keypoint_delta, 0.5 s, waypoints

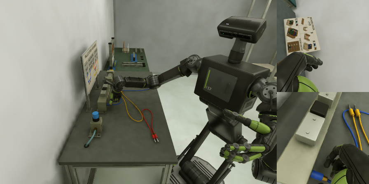R -176 656 957, -32 89 -33, 2 35 94, 19, tips 16 23 106, 17 71 108, 6 44 68, -10 41 59, -22 41 53. L 248 279 314, -94 -13 32, 34 -25 91, 96, tips 15 12 123, 21 -106 124, 4 -106 125, -13 -107 122, -28 -104 102. Base. Camera 1540, 2 49 87, 100 -4 0

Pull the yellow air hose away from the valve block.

R531440484507498493503501501t501499501i500500500m500500505r500500505l501498505 L500500501501499499501499499 B500500500
